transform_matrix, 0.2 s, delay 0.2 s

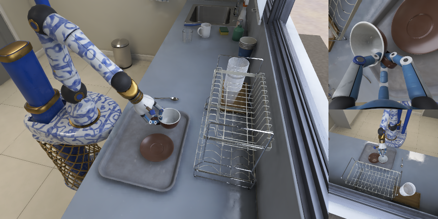R 466 -12 997, 46 19 -87, -82 -29 -50, 1, tips 0 -10 146, 7 6 145, -5 5 144. Camera 671 -597 1660, -20 68 -70, 97 26 -3
matrix: 0.342 -0.819 0.461 0.466 -0.940 -0.287 0.187 -0.012 -0.021 -0.497 -0.867 0.997; gripper: 0.001; thumb: 0.000 -0.010 0.146; index: 0.007 0.006 0.145; middle: -0.005 0.005 0.144

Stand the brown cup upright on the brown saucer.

matrix: 0.342 -0.819 0.460 0.445 -0.939 -0.282 0.196 -0.106 -0.031 -0.499 -0.866 0.998; gripper: 0.016; thumb: 0.001 0.015 0.130; index: -0.008 -0.013 0.131; middle: 0.008 -0.016 0.129
